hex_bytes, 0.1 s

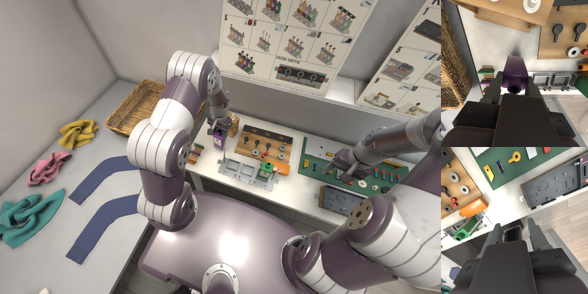R 410 604 238, -1 100 0, 81 1 -59, 56. L -5 689 476, 0 100 0, 85 0 -53, 49. Base. Camera 824, 0 86 51, 100 0 0

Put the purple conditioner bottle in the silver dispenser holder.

8008008008008008006817C68F47C88038047B7988800800800
